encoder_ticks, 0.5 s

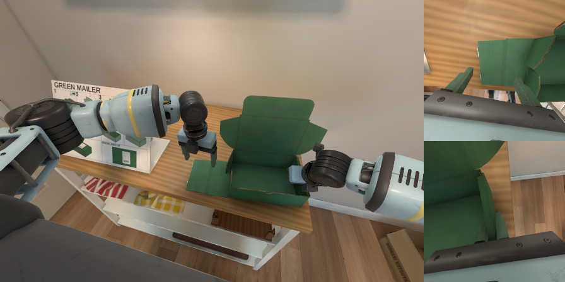R joints 101 40 -103 103 54 -63 67, 550 -184 21, 42 4 -91, 13 -99 2, 9. L joints 101 36 -88 97 84 -86 56, 500 156 89, 0 -5 -100, -11 -99 5, 90. Torso joints 462. Base. Head 15 44. Camera 158 21 533, 69 19 -70, 26 -97 0
3194,2508,878,3222,2667,1334,2809,9,3202,2454,1045,3156,3009,1075,2680,90,462,0,0,2048,2219,2549

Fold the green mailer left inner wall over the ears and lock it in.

3198,2505,877,3223,2669,1323,2808,7,3149,2451,1002,3139,2952,1141,2816,90,460,0,0,2048,2219,2549
